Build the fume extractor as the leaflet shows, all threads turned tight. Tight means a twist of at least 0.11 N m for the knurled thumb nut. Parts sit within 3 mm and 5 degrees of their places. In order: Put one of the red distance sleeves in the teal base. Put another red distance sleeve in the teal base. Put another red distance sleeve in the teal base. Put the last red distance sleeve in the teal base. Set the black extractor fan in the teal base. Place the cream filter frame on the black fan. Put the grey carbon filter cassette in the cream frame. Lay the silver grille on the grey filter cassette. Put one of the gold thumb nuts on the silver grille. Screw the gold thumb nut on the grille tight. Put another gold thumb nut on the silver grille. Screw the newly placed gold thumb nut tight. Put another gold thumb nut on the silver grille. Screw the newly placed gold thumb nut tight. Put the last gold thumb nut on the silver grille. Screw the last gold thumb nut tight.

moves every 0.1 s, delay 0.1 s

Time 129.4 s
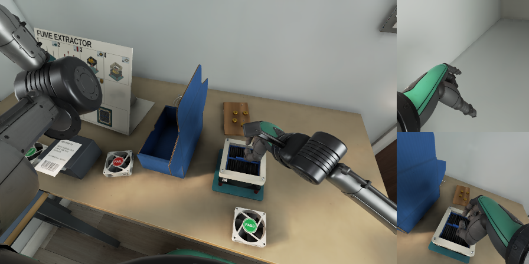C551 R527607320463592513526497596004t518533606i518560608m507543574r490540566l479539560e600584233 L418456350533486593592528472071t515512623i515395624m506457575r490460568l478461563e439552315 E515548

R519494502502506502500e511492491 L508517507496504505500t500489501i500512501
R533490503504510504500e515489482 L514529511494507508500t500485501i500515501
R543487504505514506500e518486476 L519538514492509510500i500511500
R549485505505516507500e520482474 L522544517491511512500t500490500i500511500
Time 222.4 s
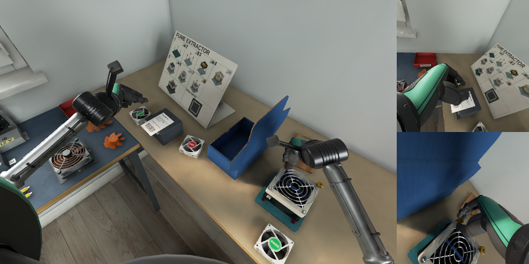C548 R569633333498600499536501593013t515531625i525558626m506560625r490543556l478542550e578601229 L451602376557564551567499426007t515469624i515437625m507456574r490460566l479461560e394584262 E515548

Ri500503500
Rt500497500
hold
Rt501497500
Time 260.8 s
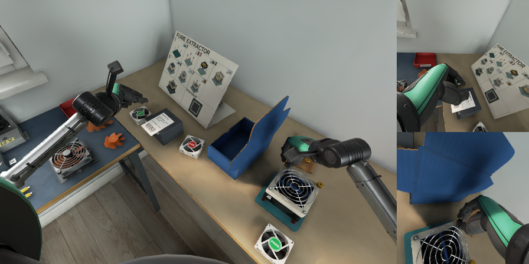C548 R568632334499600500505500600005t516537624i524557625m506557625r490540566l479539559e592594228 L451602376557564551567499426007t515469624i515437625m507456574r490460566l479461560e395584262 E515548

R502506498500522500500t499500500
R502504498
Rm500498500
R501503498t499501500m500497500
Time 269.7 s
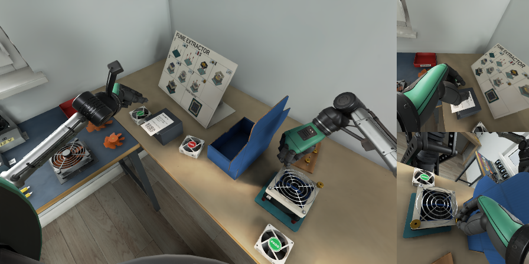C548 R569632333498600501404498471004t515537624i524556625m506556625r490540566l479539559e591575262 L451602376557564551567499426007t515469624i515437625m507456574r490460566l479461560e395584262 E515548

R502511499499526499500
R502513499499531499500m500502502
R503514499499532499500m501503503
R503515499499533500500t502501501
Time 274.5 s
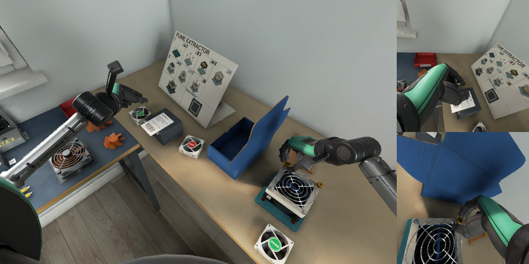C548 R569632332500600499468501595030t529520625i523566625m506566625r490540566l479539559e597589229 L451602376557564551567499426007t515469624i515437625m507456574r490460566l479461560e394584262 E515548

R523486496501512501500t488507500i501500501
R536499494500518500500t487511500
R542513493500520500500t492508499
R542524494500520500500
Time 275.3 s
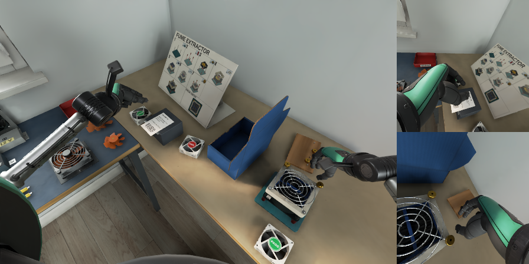C548 R596641329499600500512500599025t516527624i524567626m506567625r490540566l479539559e598589220 L451602376557564551567499426007t515469624i515437625m507456574r490460566l479461560e394584262 E515548

R523525496500511500500
R516517497500508500500
R508508499
R502503499
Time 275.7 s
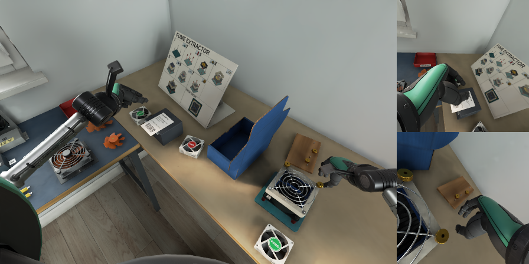C548 R604650327499600500527500596025t515527624i524567626m506567625r490540566l479539559e596592219 L451602376557564551567499426007t515469624i515437625m507456574r490460566l479461560e394584262 E515548

R500500500500500499500
hold
hold
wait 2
R500501500
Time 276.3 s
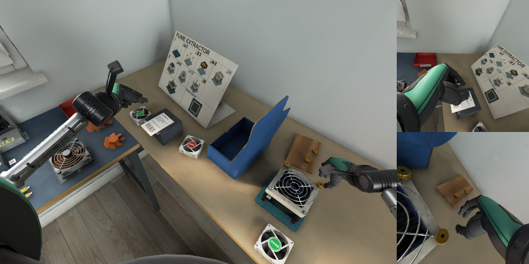C548 R605651327499600500527500596025t515527624i524567626m506567625r490540566l479539559e595592220 L451602376557564551567499426007t515469624i515437625m507456574r490460566l479461560e394584262 E515548

R499508500
R499515500500499500500
R499518500
R500516500
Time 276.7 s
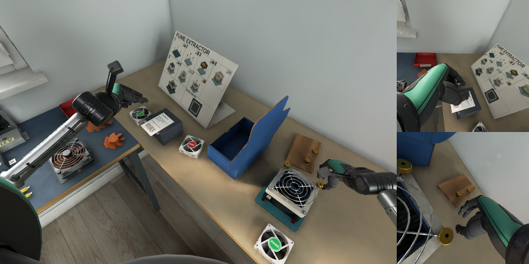C548 R604655327499600500526500596025t515527624i524567626m506567625r490540566l479539559e595592220 L451602376557564551567499426007t515469624i515437625m507456574r490460566l479461560e394584262 E515548

R500510500
hold
hold
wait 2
R500489500
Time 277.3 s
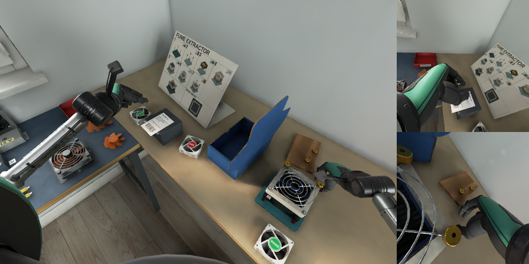C548 R604658327499600500526500596025t515527624i524567626m506567625r490540566l479539559e593593221 L451602376557564551567499426007t515469624i515437625m507456574r490460566l479461560e394584262 E515548

R499478503500502500500
R497475518500511500500
R495481535500521500500
R493489546500528500500
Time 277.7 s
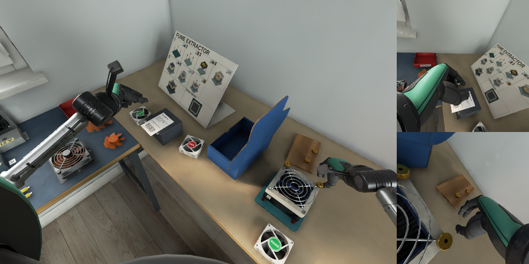C548 R604652330499600500532500595025t515527624i524567626m506567625r490540566l479539559e593593223 L451602376557564551567499426007t515469624i515437625m507456574r490460566l479461560e394584262 E515548

R492494547500529499500
R492497539500524499500
R495497528500517499500
R498499514500510499500
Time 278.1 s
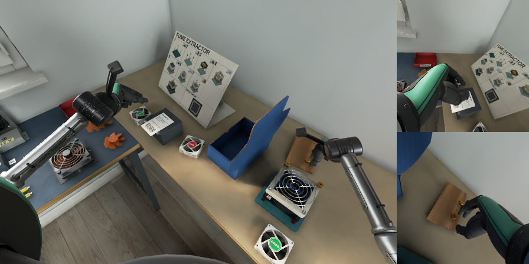C548 R601649347499600500564500577025t515527624i524567626m506567625r490540566l479539559e580595243 L451602376557564551567499426007t515469624i515437625m507456574r490460566l479461560e395584261 E515548

R499499504
hold
hold
hold
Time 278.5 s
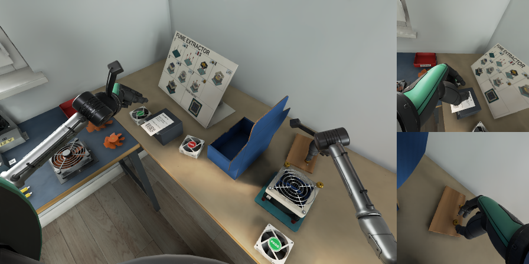C548 R601648351500600500571500571025t515527624i524567626m506567625r490540566l479539559e577594248 L451602376557564551567499426007t515469624i515437625m507456574r490460566l479461560e394584262 E515548

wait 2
R500508500
R500515500
R500519500500500501500
R501516500
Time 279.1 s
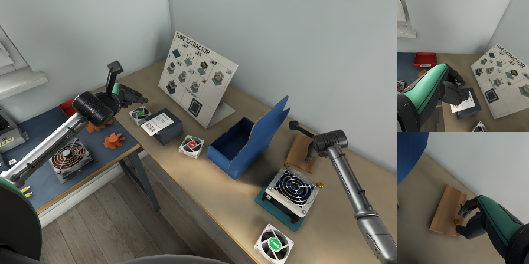C548 R601651351500600500571500571025t515527624i524567626m506567625r490540566l479539559e577595248 L451602376557564551567499426007t515469624i515437625m507456574r490460566l479461560e394584262 E515548

R500510500
hold
hold
hold
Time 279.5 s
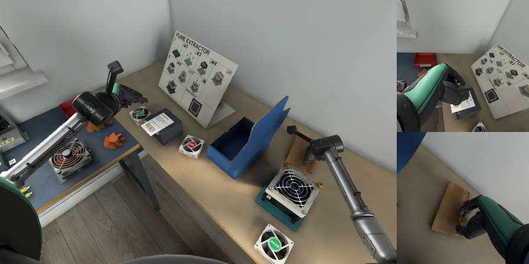C548 R601656351499600500571501571025t515527624i524567626m506567625r490540566l479539559e576594249 L451602376557564551567499426007t515469624i515437625m507456574r490460566l479461560e394584262 E515548

hold
Rt500504500i500494500m500495500
R501500500
Rt500504500i500494500m500495500
Rt500504500i500494500m500495500
R500499500t500504500i500494500m500495500
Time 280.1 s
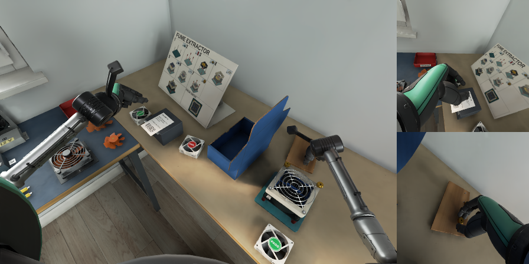C548 R601656351499600500571501571016t515530624i524561626m506562625r490540566l479539559e576594249 L451602376557564551567499426007t515469624i515437625m507456574r490460566l479461560e394584262 E515548

Rt500502500i500494500m500494500
Ri499498499m500499499
Rt501507498i499497498m500498498r500500499
Rt501513496i499496498m499496497r500500497l501500497
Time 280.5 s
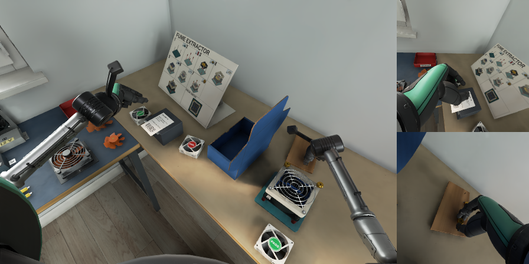C548 R601656351499600500571501571012t515530625i524556626m507559626r490540566l479539559e576594249 L451602376557564551567499426007t515469624i515437625m507456574r490460566l479461560e394584262 E515548

Rt501513496i499495498
Rt501510497r500500497
Rr500500497l501501497
R500498500
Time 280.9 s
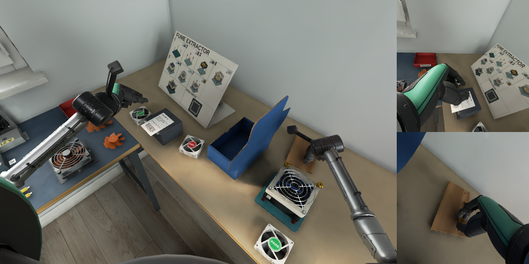C548 R601656351499600500571501571010t515533624i524557625m506559625r490540563l479539556e576594249 L451602376557564551567499426007t515469624i515437625m507456574r490460566l479461560e394584262 E515548

R500488500t501507498i499496499m500496499r500500497l500500498
R499477499501498500500r500501497l500500498
R494469495501489500500e514502485
R487467490500478500500t500507498r500501498l500501499e521501477
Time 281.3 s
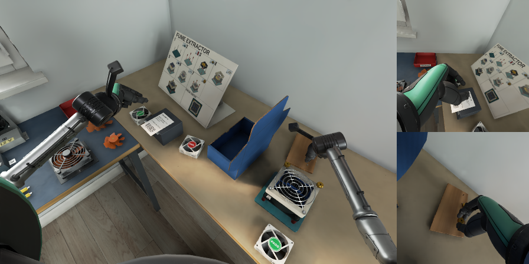C548 R601651351499600501570500571010t515533624i524557626m506559626r490540559l479540553e577595248 L451602376557564551567499426007t515469624i515437625m507456574r490460566l479461560e394584262 E515548

R480464484499466500500e528498471
R475462480500458500500t500509497i499495498m500496498r500501498l500501499e533493470
R472464478500454500500t501511497m500495498l500501499
R470467478500452501500i499495498m500495497r499501499
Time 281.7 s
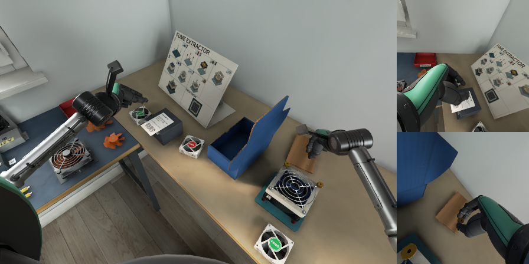C548 R593637345500600501534499594010t515533624i524557626m506559626r490541557l479541552e587594237 L451602376557564551567499426007t515469624i515437625m507456574r490460566l479461560e394584262 E515548

R470474478499451501500r499501499l500501499
R471482478499452501500r500502499
R472490479499452501500m500495498
R471496479500452501500
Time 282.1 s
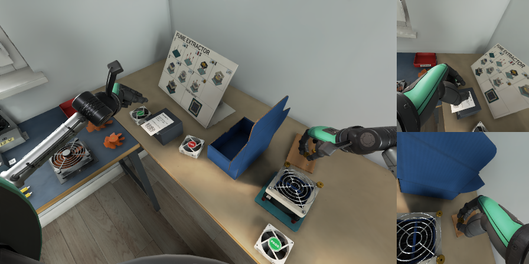C548 R581626336500600500468500595010t515533624i524556625m506559625r490543556l478542551e599587231 L451602376557564551567499426007t515469624i515437625m507456574r490460566l479461560e394584262 E515548

R471500478500452501500
R471501478500452501500
R471502479499452501500
R470504479499452501500
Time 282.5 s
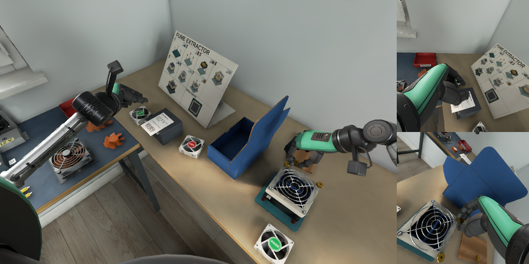C548 R569625327500600501416500554010t515533624i524557625m506559625r490543556l478542551e602584234 L451602376557564551567499426007t515469624i515437625m507456574r490460566l479461560e394584262 E515548

R470505479499452500500
R472505479499453500500
R475504481499459500500
R479505485499466501500
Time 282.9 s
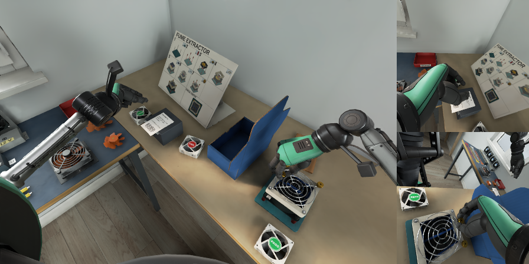C548 R558627318500600500401500490010t515533624i524557625m506559625r490543556l478542551e598583244 L451602376557564551567499426007t515469624i515437625m507456574r490460566l479461560e394584262 E515548

R487508490500478500500
R494511495500489500500
R498509498500496500500
hold
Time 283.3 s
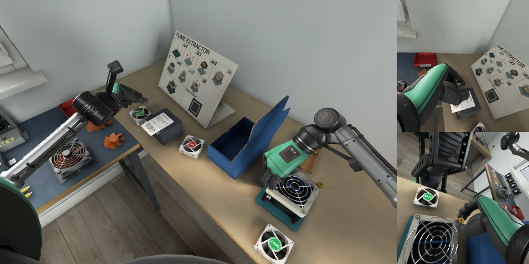C548 R552630314500600500410500457010t515533624i524557625m506559625r490543556l478542551e595583249 L451602376557564551567499426007t515469624i515437625m507456574r490460566l479461560e395584262 E515548

hold
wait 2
R500501499
R501503499
R501503499
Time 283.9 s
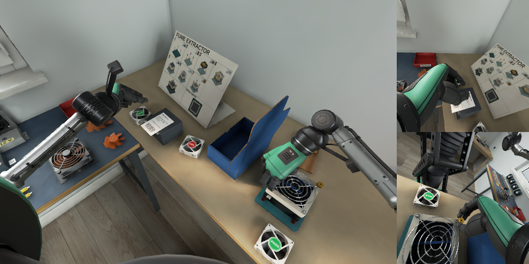C548 R551631314500600500410500456010t515533624i524557625m506559625r490543556l478542551e594583249 L451602376557564551567499426007t515469624i515437625m507456574r490460566l479461560e394584262 E515548

R501503500
R500502500
R499502500
hold
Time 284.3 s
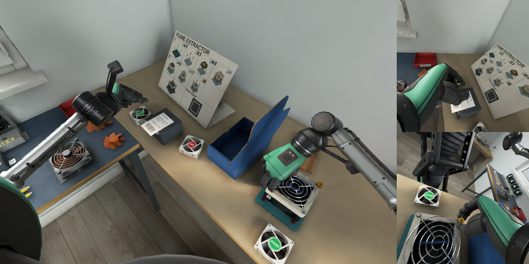C548 R552633314500600500410500456010t515533624i524556625m506559625r490543556l478542551e594584249 L451602376557564551567499426007t515469624i515437625m507456574r490460566l479461560e394584262 E515548

R500502499500504500500
R500503499500525500500
R499503499499547500500
R500501499500560500500e511513447
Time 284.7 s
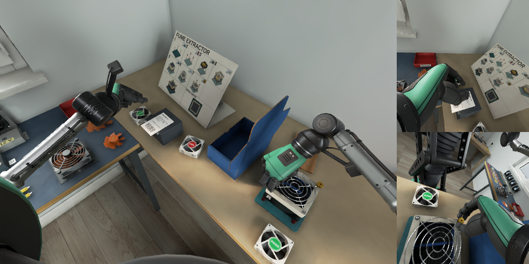C548 R551633313500600500405500468010t515533624i524557625m506559625r490543556l478542551e595585245 L451602376557564551567499426007t515469624i515437625m507456574r490460566l479461560e395584262 E515548

R500500499500563500500i499495498m500495498
R499500500501563500500t502509497
R499500500501563500500e492511453
R499500500501563500500
